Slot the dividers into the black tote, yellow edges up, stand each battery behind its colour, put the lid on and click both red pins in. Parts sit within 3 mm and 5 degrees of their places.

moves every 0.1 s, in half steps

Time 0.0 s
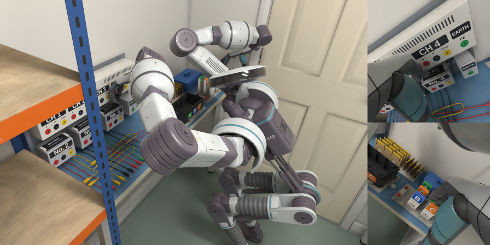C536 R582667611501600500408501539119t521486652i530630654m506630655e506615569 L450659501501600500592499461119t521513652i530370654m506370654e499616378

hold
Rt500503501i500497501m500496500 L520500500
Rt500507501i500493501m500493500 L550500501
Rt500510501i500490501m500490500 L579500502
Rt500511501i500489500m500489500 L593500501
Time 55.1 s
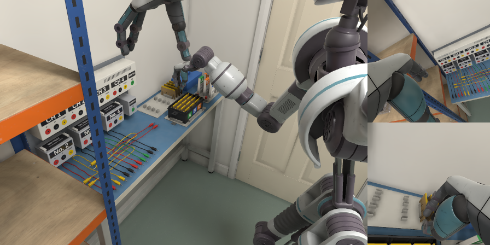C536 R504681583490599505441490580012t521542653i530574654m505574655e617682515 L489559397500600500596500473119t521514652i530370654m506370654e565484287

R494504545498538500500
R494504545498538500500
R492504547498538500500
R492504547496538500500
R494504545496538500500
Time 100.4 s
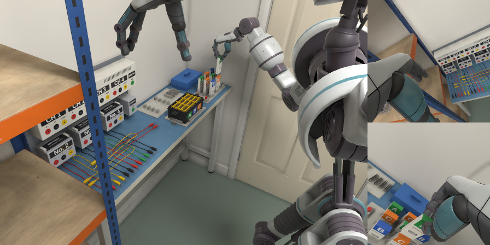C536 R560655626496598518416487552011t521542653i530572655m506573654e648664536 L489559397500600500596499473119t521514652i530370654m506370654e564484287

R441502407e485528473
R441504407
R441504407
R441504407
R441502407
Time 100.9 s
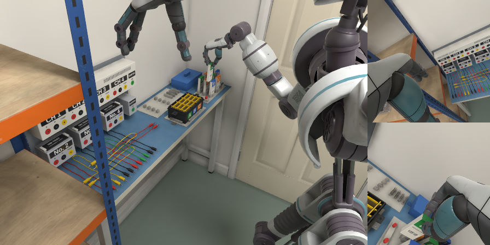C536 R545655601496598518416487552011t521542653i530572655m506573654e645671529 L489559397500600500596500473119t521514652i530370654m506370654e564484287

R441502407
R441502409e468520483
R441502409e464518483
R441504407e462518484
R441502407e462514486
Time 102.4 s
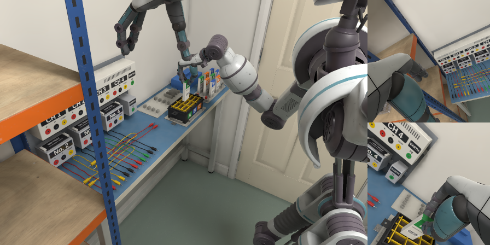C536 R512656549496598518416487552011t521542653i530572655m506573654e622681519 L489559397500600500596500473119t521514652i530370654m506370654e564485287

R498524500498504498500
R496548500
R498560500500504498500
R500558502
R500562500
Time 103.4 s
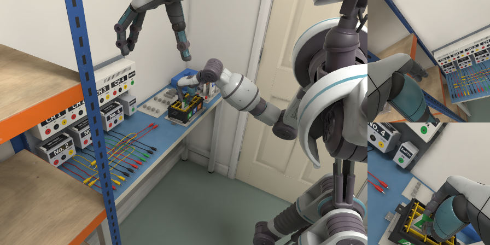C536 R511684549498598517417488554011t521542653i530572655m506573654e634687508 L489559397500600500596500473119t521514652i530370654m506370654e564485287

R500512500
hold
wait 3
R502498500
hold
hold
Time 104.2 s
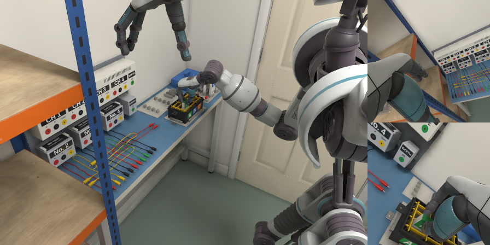C536 R511685549497598517417488554011t521542653i530572655m506573654e635687507 L489559397500600500596500473119t521514652i530370654m506370654e564485287

R502502500t501515496i500490497m500495498
Rt500505499i500496499m500498499
Rt500499500i500501500m500501500
hold
Ri500501500m500501500
Rt500500499i500501500m500501500
Rt500498500i500503500m500503500
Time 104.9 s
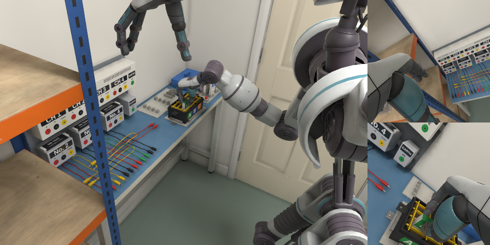C536 R512685549497598517417488554015t521539653i530574655m506575654e635687507 L489559397500600500596500473119t521514652i530370654m506370654e564485287

Rt500497500i500503500m500503500
hold
Rt500499500i500503500
R500498500
R500486500
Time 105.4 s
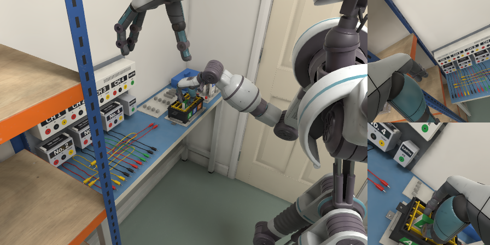C536 R512685549497598517417488554021t521537653i530578655m506578655e635687507 L489559397500600500596500473119t521514652i530370654m506370654e564485287

R500468504i500501500m500501500
R510448521498500498500
R522440544498500496500
R535456573497498494500
R547482594495498494500
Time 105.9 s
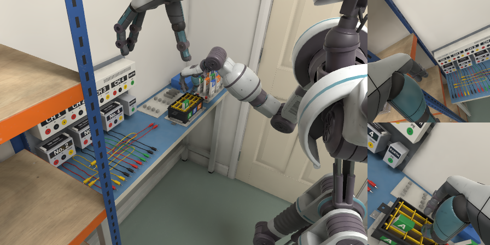C536 R517673560500599516416491554022t521537653i530579655m506579655e633683515 L489559397500600500596500473119t521514652i530370654m506370654e565485287

R552496605495498494500
R552496605495498494500
R552496603497498494500
R552500603
R552500603500500498500
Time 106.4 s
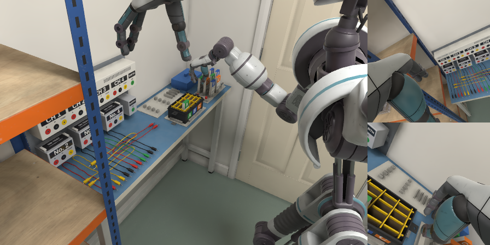C536 R531673588504599513415497553022t521537653i530579655m506579655e641675526 L489559397501600500596500473119t521514652i530370654m506370654e564485287

R552500603
R554502603
R554502603e516478521
R554500603502500502500
R554502603
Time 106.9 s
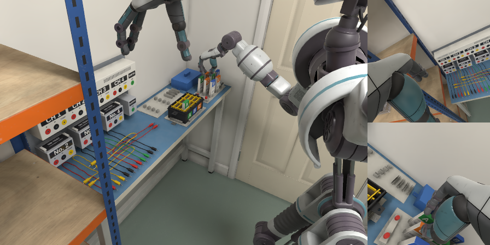C536 R545674615503599512415496552022t521537653i530579655m506579655e646668532 L489559397500600500596500473119t521514652i530370654m506370654e565484287

R556508603504500504500
R556508601505500506500
R558510599505500508500
R558510599507502507500
R553512589507502505500
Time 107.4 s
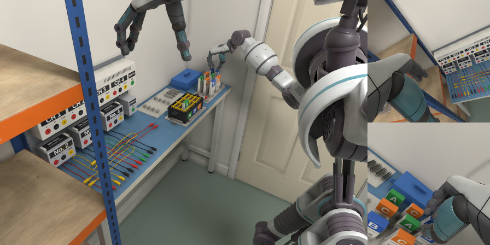C536 R559677641498599515415490552022t521537653i530579655m506579655e649662538 L489559397500600500596500473119t521514652i530370654m506370654e564484287

R544510576505500506500
R527504546504500504500
hold
hold
hold
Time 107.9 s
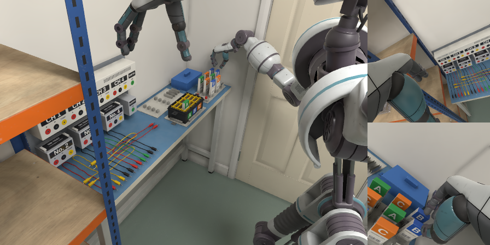C536 R564677649496598517416488552022t521537653i530579655m506579655e649660540 L489559397500600500596500473119t521514652i530370654m506370654e564484287

hold
hold
R498518502
R498536502
R500548500
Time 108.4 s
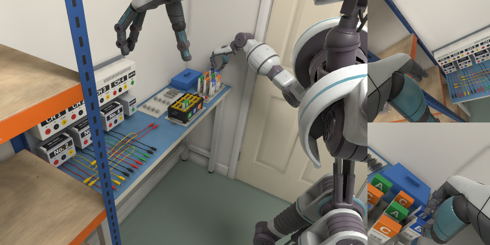C536 R564682649496598517416488552022t521537653i530579655m506579655e649661539 L489559397500600500596500473119t521514652i530370654m506370654e564484287

R500544500i500497500m500498500e492518485
R498528502t501504501i500493500m500495500
R496510502m500495500
Rt501504500i500493499m500495500
Rt500501500i500497500m500495500
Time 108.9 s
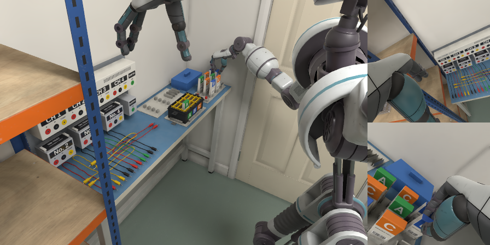C536 R563687649496598517416488552014t521539654i530573655m506574655e648663538 L489559397500600500596500473119t521514652i530370654m506370654e565484287

Rt500502499i500498499m500499499
Rt501511497i500494498m500498499
Rt502519495i500489496m500497498
Rt502524492i499485494m500494497
Rt502522493
Rm501493497
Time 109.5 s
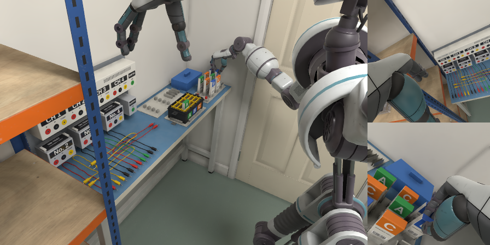C536 R563687649496598517416488552011t521541653i530572655m505573654e648663537 L489559397500600500596500473119t521514652i530370654m506370654e564484287

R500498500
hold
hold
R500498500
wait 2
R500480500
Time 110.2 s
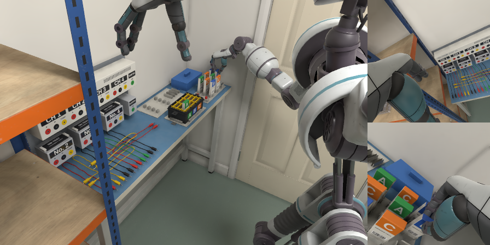C536 R563687649496598517416488552011t521541653i529572655m506573654e648663538 L489559397500600500596500473119t521514652i530370654m506370654e564484287

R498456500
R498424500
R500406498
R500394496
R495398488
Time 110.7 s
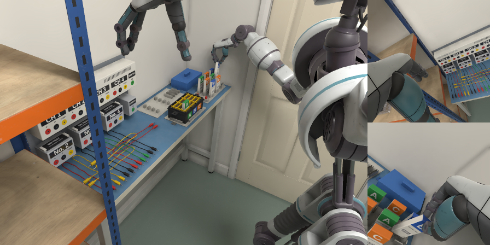C536 R563668649496598518416487552009t519542653i529571655m506571653e649656543 L489559397500600500596500473119t521514652i530370654m506370654e564484287

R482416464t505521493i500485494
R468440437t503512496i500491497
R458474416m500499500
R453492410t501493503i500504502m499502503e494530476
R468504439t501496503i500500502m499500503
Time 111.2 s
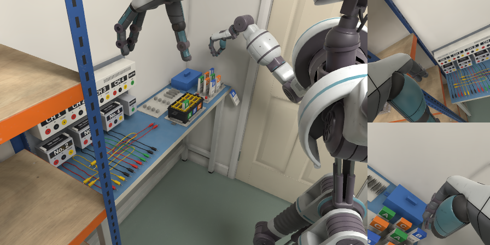C536 R555654633496598518416487552000t520552651i530565653m506567652e649657542 L489559397501600500596499473119t521514652i530370654m506370654e564484287

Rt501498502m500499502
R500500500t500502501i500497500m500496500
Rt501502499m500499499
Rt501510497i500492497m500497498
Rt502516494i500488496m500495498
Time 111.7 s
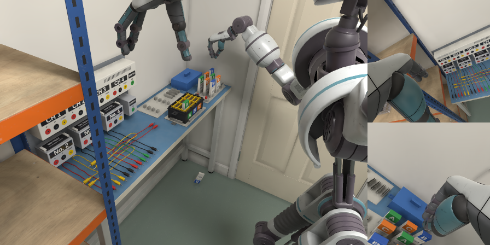C536 R554654630496598517416487552000t521550653i530565654m506565653e649659541 L489559397500600500596500473119t521514652i530370654m506370654e564484287

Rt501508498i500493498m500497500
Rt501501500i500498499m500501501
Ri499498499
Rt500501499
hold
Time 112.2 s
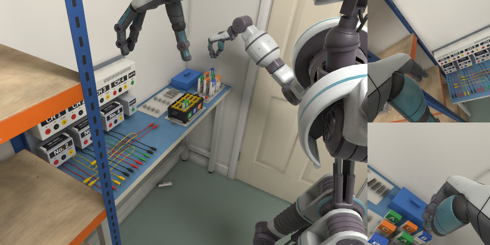C536 R553654630496598517416487552000t521550653i530565655m506565654e649659541 L489559397500600500596500473119t521514652i530370654m506370654e564484287

hold
hold
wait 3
Rt501499501i500504501m500498499
Rt500484504i500523505m501490488
Rt499467505i497538505m502484465
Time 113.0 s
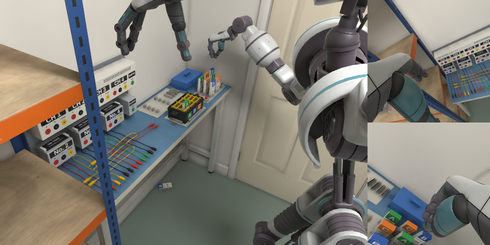C536 R553654630496598517416487552000t521547654i530571656m506562651e649659541 L489559397500600500596500473119t521514652i530370654m506370654e564484287

Rt502455502i494549499m502490449
Rt502458498i494543494m502498457
Rt501468496i494529494
Rt500479495i497518495m500502493
Rm500502496
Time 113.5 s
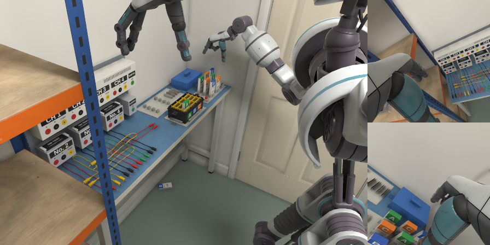C536 R553654630496598517416487552077t522492653i522627654m509552597e649659541 L489559397500600500596500473119t521514652i530370654m506370654e564484287

Rm500502496
R504500498t500506501i500499500
R524504478498502500500t499510501i499496501
R548506453t499513501i499493501
R568510435496502498500t500512500i500491501
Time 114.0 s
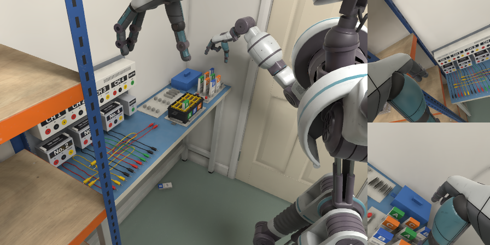C536 R558655626496599517416488553073t521497653i521625654m509554593e652661537 L489559397501600500596499473119t521514652i530370654m506370654e564484287

R577508428496504498500t500511500i500489501
R581510424494504499500t500511500i500489500
R579512424494504499500t500511500i500489500
R579516424492504499500t500512500i500489500
R577522426492504499500t500506500i500490500
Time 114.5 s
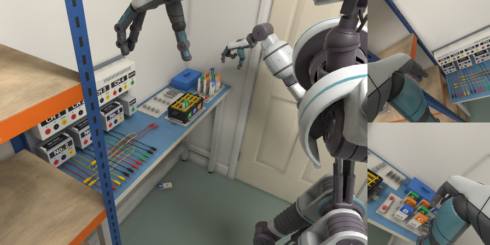C536 R579657607497599513418490557047t521514653i522608654m509554593e666671521 L489559397501600500596499473119t521514652i530370654m506370654e564484287

R573534427492504499500t500503500i500489500
R567548429492504497500t500502500i500494500
R558564434494504497500t500502500i500495500e531534407
R547578441494504499500t500503500i500496500
R533592451494504499500t500501500i500498500
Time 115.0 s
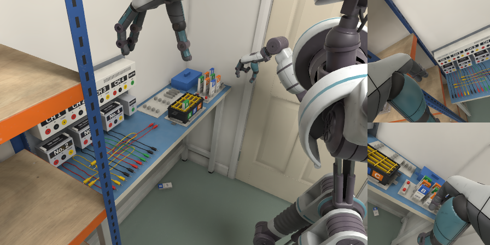C536 R595671589498600508420493560037t521518653i521597654m509554593e676679497 L489559397500600500596500473119t521514652i530370654m506370654e564484287

R522600460494504499500t501507500i501492500m500500497
R513604467494504499500t500501500i500499500m500501500
R507606471494504501500t500504500i500495500m500500499e495524424
R503606474496504500500t499499500i499503500m500500501e495520428
R502606476496504498500t500499500e525498443
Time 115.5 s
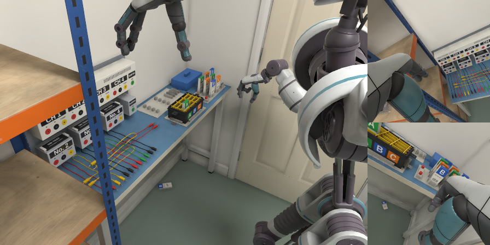C536 R599698580499600503423497563031t521522653i522592655m509554592e677686476 L489559397500600500596500473119t521514652i530370654m506370654e564485287

R501606474e552478461
R503606474496502500500i500501500e572462477
R505610473496504500500e563466482
R502604476496504502500e545474484
R501602474496504502500e533480487
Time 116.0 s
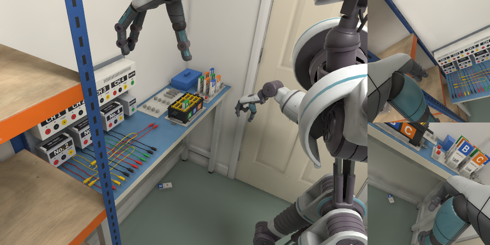C536 R600726573500600500424500565034t521521653i521595655m509554592e691679469 L490559397500600500596500473119t521514652i530370654m506370654e565484287

R502590478
R503556486498502500500
R501522494
hold
hold
hold
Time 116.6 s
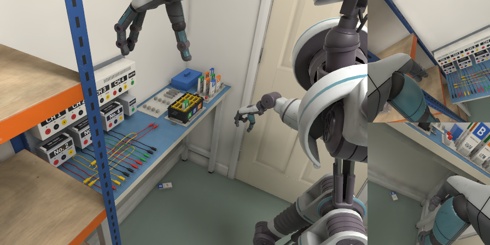C536 R600739569500600498425501567034t521521653i521595655m509554592e693678467 L489559397500600500596500473119t521514652i530370654m506370654e564484287

R500502500 L498506500
R502510498e511498505 L498514500e494510501
R504518498500500498500e517500510 L496522500500500498500e490522499
R506526497e517504512 L496528500e488534497
R502530500e515510511 L498530502e489540495
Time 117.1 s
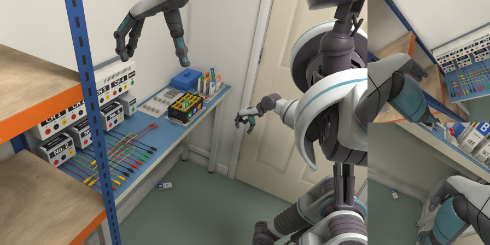C536 R601742569501600498425502567034t521521653i521595655m509554592e695678469 L488563397501600500596499473119t521514652i530370654m506370654e562488287

R502536500e513516511 L500536500e487546495
R500542500e513520513 L500542500e487552493
R498546500e511524513 L500546500e489554495
R500552498500500500500e509528511 L500552500e490554497
R500550498e507528509 L502548500e491554495
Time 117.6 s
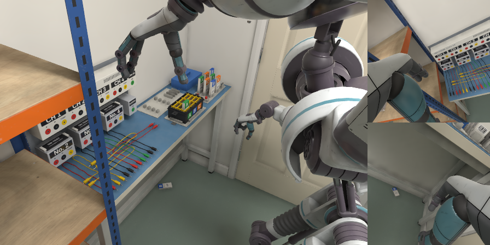C536 R602754569501600498425502567034t521521653i521595655m509554592e698683472 L488576397501600500596499473119t521514652i530370654m506370654e559501285

R498544500e507528509 L502542500e491552495
R496540500e505528510 L502538500e494550497
R498540500e505528508 L500540500e494548497
R500542500e505528508 L500540500e494546499
R500538500e505528506 L500538500e496544498
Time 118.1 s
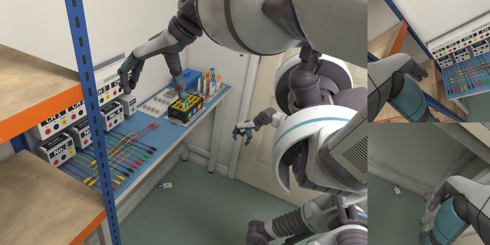C536 R602765569501600498425502567034t521521653i521595655m509554592e700691474 L489586397501600500596499473119t521514652i530370654m506370654e558514284

R498540500e505530506 L500540500e496544498
R498538500e505530508 L502540500e496546498
R498542500e505530508 L502542500e496546496
R498540500e503530506 L500540500e496544496
R498540500e503530506 L500540500e496542498
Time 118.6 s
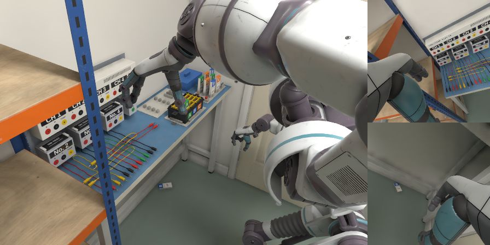C536 R601776569501600498425502567034t521521653i521595655m509554592e701699476 L489597397501600500596499473119t521514652i530370654m506370654e557526283

R500542500e503530506 L500542500e496542498
R500544500e503530506 L500542500e496542498
R500542500e503530506 L500542500e496542498
R498540500e503530506 L500540500e496542498
R500542500e502530504 L500540500e496542498
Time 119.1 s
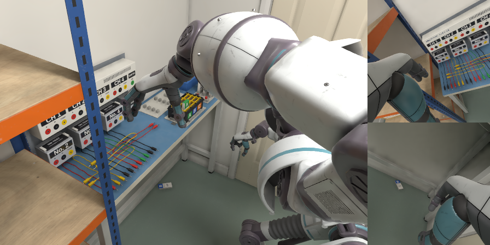C536 R601787569501600499425502567034t521521653i521595655m509554592e701706477 L489608397501600500596499473119t521514652i530370654m506370654e556537283

R500542500e502530504 L500540500e496542498
R500544500e500530504 L500544500e496542498
R498544500e501530506 L500544500e494542499
R498542500e501530506 L500542500e494542499
R498540500e500530504 L500540500e496542498
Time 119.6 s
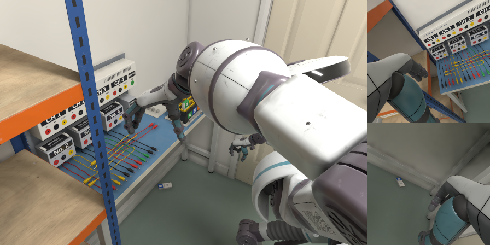C536 R601798569501600499425502567034t521521653i521595655m509554592e701714479 L489619398501600500596499473119t521514652i530370654m506370654e554548282

R500540500e502528504 L500540498e496542498
R500540500e502528504 L500542498e494542499
R500540500e500528504 L498540500e494542499
R500540500e500528504 L498538500e496544498
R500542500e501528506 L500540500e496544498
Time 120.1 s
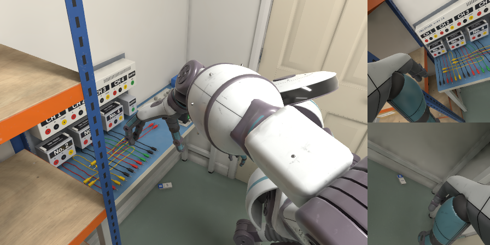C536 R601808569501600499425502567034t521521653i521595655m509554592e701722480 L489629397501600500596499473119t521514652i530370654m506370654e553559282

R500544500e501528506 L500544500e494544499
R498540500e500528504 L500542500e494544499
R498540500e500528504 L500540500e494546499
R498540500e501528506 L500540500e494546499
R500540500e501528506 L500540500e496548498
